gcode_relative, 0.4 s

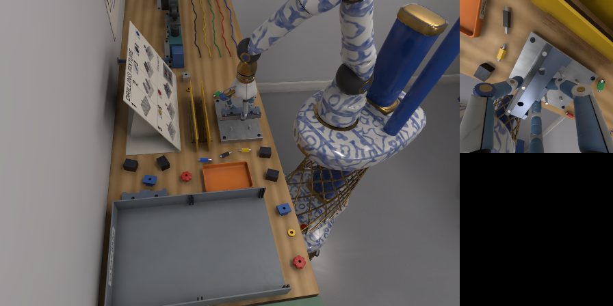R 340 -194 107, -1 0 -100, -40 -92 1, 39, tips 0 -33 147, 22 13 145, -21 12 145. Base. Camera 858 433 910, -38 -48 -79, -84 54 7

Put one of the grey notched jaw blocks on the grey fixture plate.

G91 G1 X1.7 Y2.3 Z-4.4 A0.0 B0.0 C0.0 S23.6
M100 (middle) -1.0 0.0 1.0
